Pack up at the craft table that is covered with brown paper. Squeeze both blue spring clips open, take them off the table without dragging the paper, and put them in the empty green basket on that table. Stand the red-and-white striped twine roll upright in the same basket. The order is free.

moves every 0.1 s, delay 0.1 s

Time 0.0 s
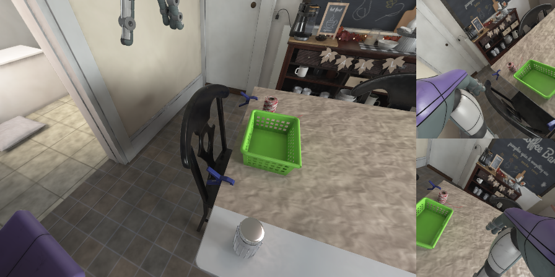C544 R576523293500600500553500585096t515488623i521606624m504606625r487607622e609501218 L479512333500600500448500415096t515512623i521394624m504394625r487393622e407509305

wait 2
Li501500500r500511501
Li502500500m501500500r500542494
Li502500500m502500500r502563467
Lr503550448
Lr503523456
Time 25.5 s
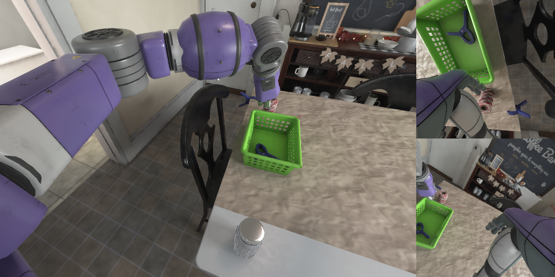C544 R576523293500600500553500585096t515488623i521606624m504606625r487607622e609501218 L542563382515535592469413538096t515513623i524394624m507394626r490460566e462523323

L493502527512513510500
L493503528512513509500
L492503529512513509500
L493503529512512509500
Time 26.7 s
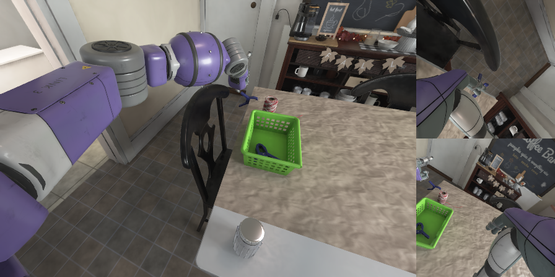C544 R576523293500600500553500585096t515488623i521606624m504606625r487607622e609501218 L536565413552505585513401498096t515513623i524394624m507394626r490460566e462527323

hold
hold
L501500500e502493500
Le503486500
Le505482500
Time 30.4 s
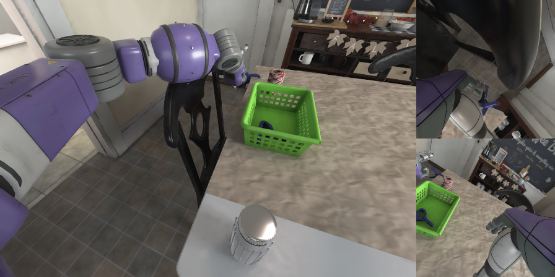C544 R571519285500600501553500585096t515488623i521606624m504606625r487607622e609509223 L531556406552502585512401495096t515513623i524394624m507394626r490460566e451525323

hold
L500502502500500500500
L501499501
L501496500
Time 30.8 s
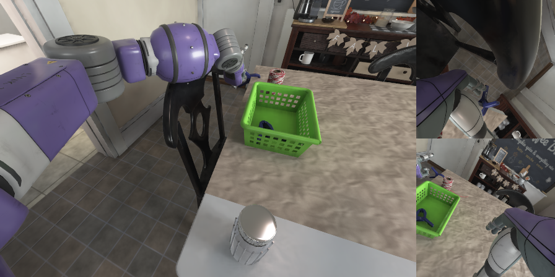C544 R570519285500600501553500585096t515488623i521606624m504606625r487607622e608509223 L531556406552502585512401495096t515513623i524394624m507394626r490460566e451525323

L502493498
L502493498
hold
hold
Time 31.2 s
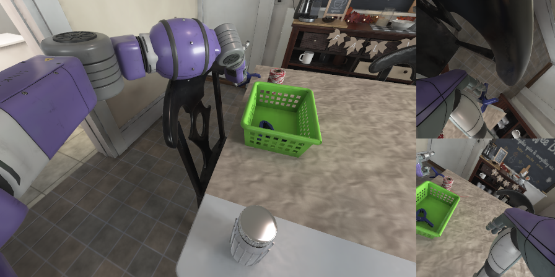C544 R570519285500600501553500585096t515488623i521606624m504606625r487607622e608509222 L531553405552502585512401495096t515513623i524394624m507394626r490460566e451524322

hold
L500500500
Le500494500
Le501486500
Le503480500
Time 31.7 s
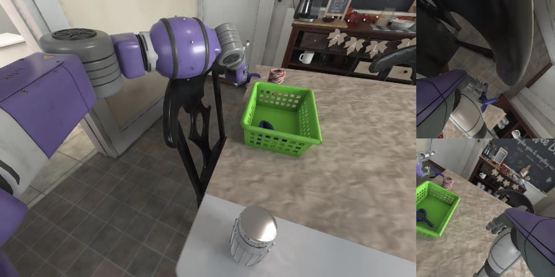C544 R570519285500600500553500585096t515488623i521606624m504606625r487607622e608509222 L531553405552502585512401495096t515513623i524394624m507394626r490460566e451523322

Le504478499
Le504478498
Le506479498
Le508477497
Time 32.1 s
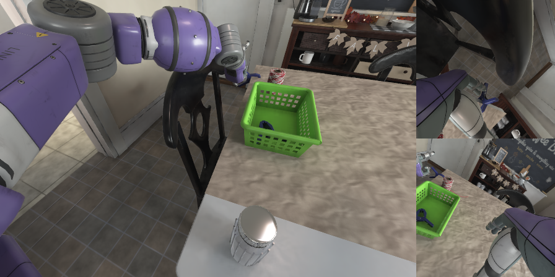C544 R570519285500600500553500585096t515488623i521606624m504606625r487607622e608509222 L531553405552502585512401495096t515513623i524394624m507394626r490460566e452514322

Le509480497
Le510480496
Le512479496
Re500500500 Le512482495
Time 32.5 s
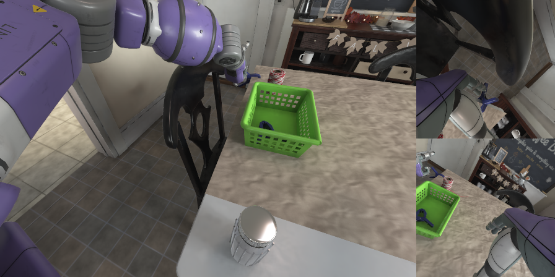C544 R571520285500600500553500585096t515488623i521606624m504606625r487607622e608509222 L531554406552502585512401495096t515513623i524394624m507394626r490460566e456506321

hold
hold
hold
hold
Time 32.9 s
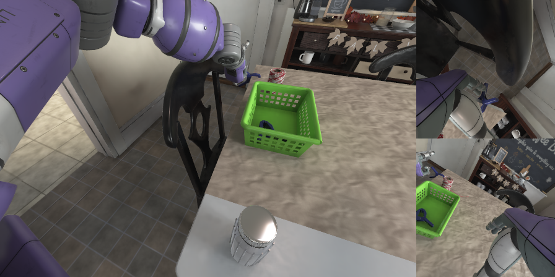C544 R570519285500600500553500585096t515488623i521606624m504606625r487607622e608508222 L531553405552502585512401495096t515513623i524394624m507394626r490460566e459500319

L504498507499500501500
Re500500500 L507494513e510510502
L509494514499500501500e509516503
L506495513498500501500e509515503
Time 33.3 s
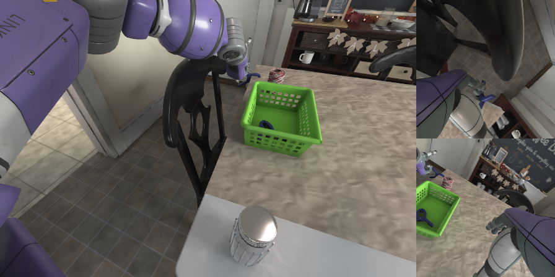C544 R570519285500600500553500585096t515488623i521606624m504606625r487607622e608508222 L533551409552504585513401496096t515513623i524394624m507394626r490460566e461502319

L504496508e505508500
hold
hold
hold
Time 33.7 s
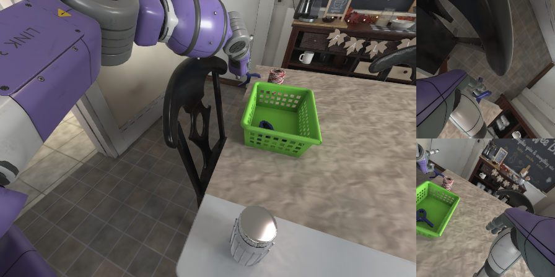C544 R570519285500600501553500585096t515488623i521606624m504606625r487607622e608508222 L535551412552505585514401498096t515513623i524394624m507394626r490460566e464506320

L498506501497500501500
L495513501494499502500e499513502
L493522502491498503500e503517502
L492526502489498504500
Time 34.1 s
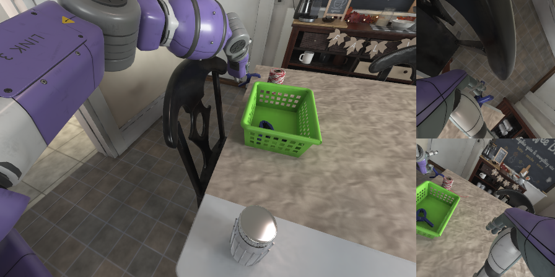C544 R570519285500600500553500585096t515488623i521606624m504606625r487607622e608508222 L533555412551511585516401504096t515513623i524394624m507394626r490460566e464509321

L496527501490499503500
L498526500492499502500
L500522500495499502500
L501516500497499502500
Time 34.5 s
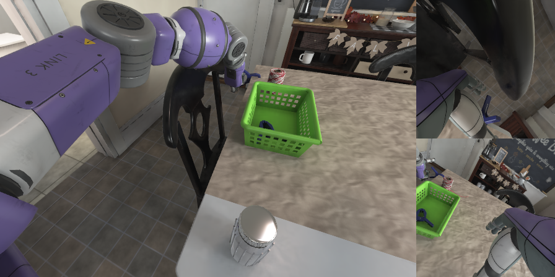C544 R570519285500600500553500585096t515488623i521606624m504606625r487607622e608508222 L532565412549524584519403516096t515513623i524394624m507394626r490460566e468516321

L500507500
hold
hold
hold
hold
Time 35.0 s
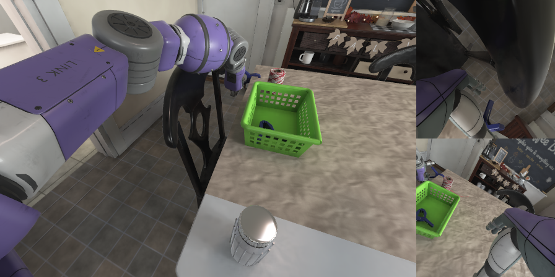C544 R570519285500600500553500585096t515488623i521606624m504606625r487607622e608508222 L532569412548527584521404519096t515513623i524394624m507394626r490460566e470519321

L501500500e503494498
Le506490498
L500500500e507489498
Le507489497
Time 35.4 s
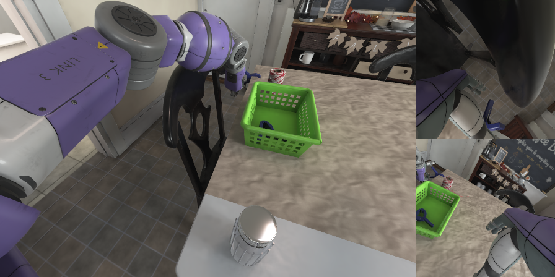C544 R570519285500600500553500585096t515488623i521606624m504606625r487607622e608508222 L532569412548527584521404519096t515513623i524394624m507394626r490460566e471516320

Le508490497
Le508491497
Le508492497
Le506494497
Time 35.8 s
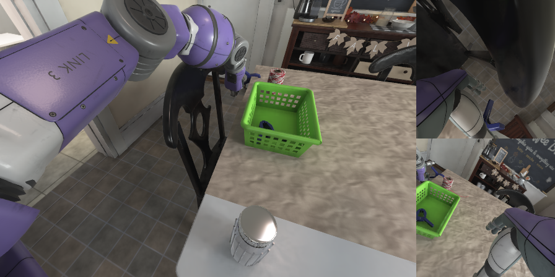C544 R571519285500600500553500585096t515488623i521606624m504606625r487607622e608508222 L532569412548527584521404519096t515513623i524394624m507394626r490460566e475512319

hold
L499500500
hold
hold
L500502500
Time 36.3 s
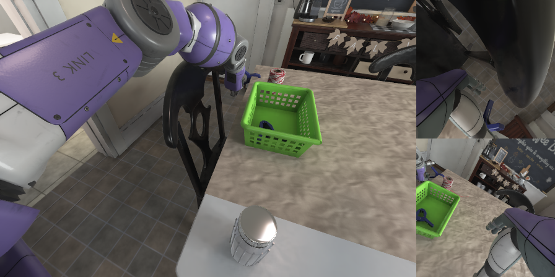C544 R570519285500600500553500585096t515488623i521606624m504606625r487607622e608508222 L532569412548527584521404519096t515513623i524394624m507394626r490460566e476511318

L503507502501501499500
L506512505503502498500
L507512508506501497500
L506510509508500497500e503517500
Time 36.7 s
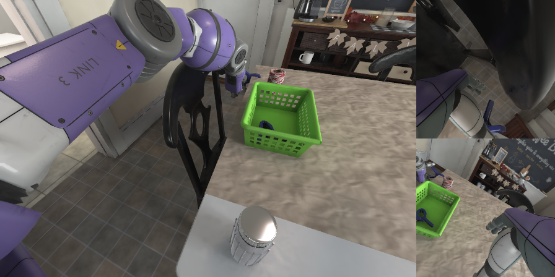C544 R571519285500600500553500585096t515488623i521606624m504606625r487607622e608508222 L533572413549525583520403517096t515513623i524394624m507394626r490460566e477514319

L504506506506500498500
hold
hold
hold
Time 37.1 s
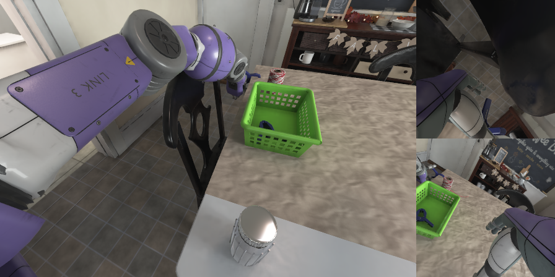C544 R571519285500600500553500585096t515488623i521606624m504606625r487607622e608508222 L535575416550516585517402509096t515513623i524394624m507394626r490460566e478519319

hold
L501500502502500500500
L502500504505500499500
L503501505506500499500
L503501504505500499500
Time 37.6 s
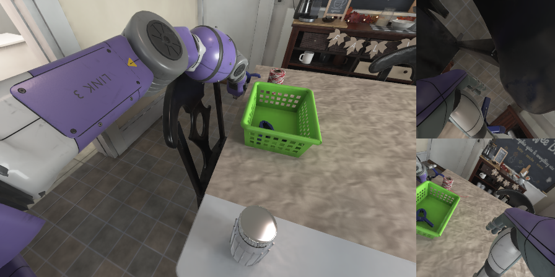C544 R571519285500600500553500585096t515488623i521606624m504606625r487607622e608508222 L535574417550513585516401506096t515513623i524394624m507394626r490460566e479519319

L504500504505500498500
L503500503
hold
L500500501501500500500
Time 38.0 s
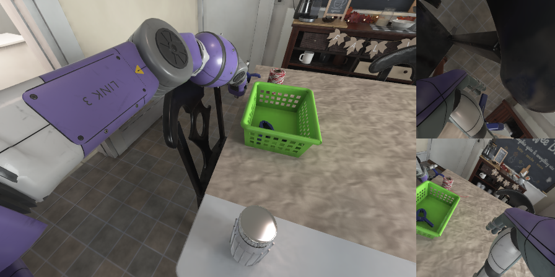C544 R571519285500600500553500585096t515488623i521606624m504606625r487607622e608508222 L537574418551507586514401499096t515513623i524394624m507394626r490460566e480521318

hold
L500500500
hold
Lt500495501i500501500m500501499
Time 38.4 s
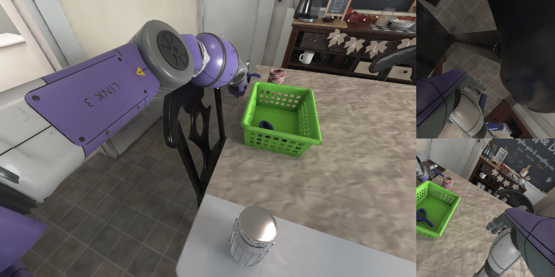C544 R571519285500600500553500585096t515488623i521606624m504606625r487607622e608508222 L537574418551506586514401498096t515513623i524394624m507394626r490460566e481521318

Lt500490501i500505501m500504499
Lt500491501i500505501m500504500
Lt500493500i500507500m500506500
Lt500494500i500506500m500506500
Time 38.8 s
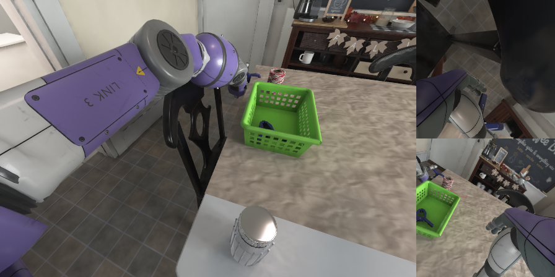C544 R571519285500600500553500585096t515488623i521606624m504606625r487607622e608508222 L537574418551506586514401498091t515504624i524398625m507397625r490460566e481521318

Lt500494500i500505500m500505500
Lt499493500i500506500m500505500
Lt500493500i500506500m500505500
Lt500493500i500501500m500505500
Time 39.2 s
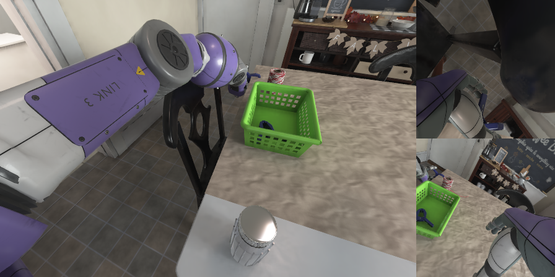C544 R571519285500600500553500585096t515488623i521606624m504606625r487607622e608508222 L537574418551506586514401498076t515496624i524406625m506404625r490460566e481521318

Lt500494500m500505500
Lt500500501m500505500
Lt500501500m500505500
Lm500505500
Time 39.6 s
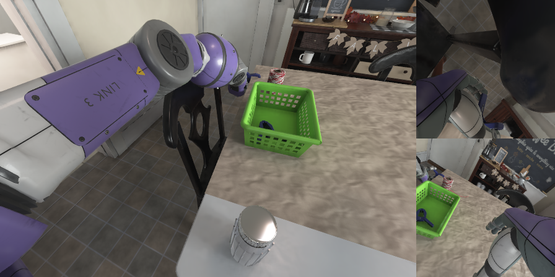C544 R571519285500600500553500585096t515488623i521606624m504606625r487607622e608508222 L537574418551506586514401498068t515491624i524406625m506410625r490460566e480521318

Lt500501500m500505500
Lm500505500
Lt500498500i500502500m500501500
Lt501480498i499511501m500508499r500500498
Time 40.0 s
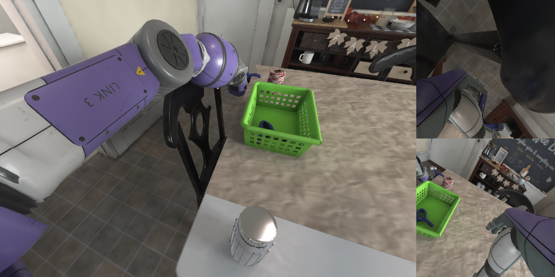C544 R571519285500600500553500585096t515488623i521606624m504606625r487607622e608508222 L537574418551506586514401499067t515493625i524406625m506416625r490460566e480521318

Lt502463493i499519500m500516496r500500497
Lt504456488i499524499m499521494
Li498525499r500500497
Lt504459487i498527497m500524494r500500497
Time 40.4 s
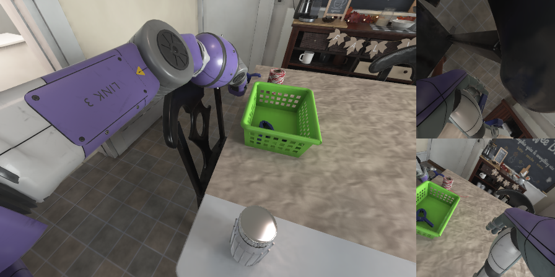C544 R571519285500600500553500585096t515488623i521606624m504606625r487607622e608508222 L537574418551506586514401498051t515482624i524411625m506419624r490460563e481521318

Lt503462487i498527496m500525493
Lt503462486i498527496r500500497
Lt503460485i497525496m500523493
L497499496498499502500e494496503
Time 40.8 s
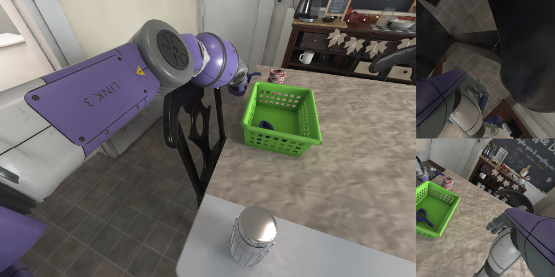C544 R571519285500600500553500585096t515488623i521606624m504606625r487607622e608508222 L537574418551506586514401498048t516482624i525415625m505423624r490459559e481521318

L494498492495499505500r500499498e489491503
L492495491494498507500e491489503
L491495492495496508500e495491501
L491495494497494509500r500499499e500493499
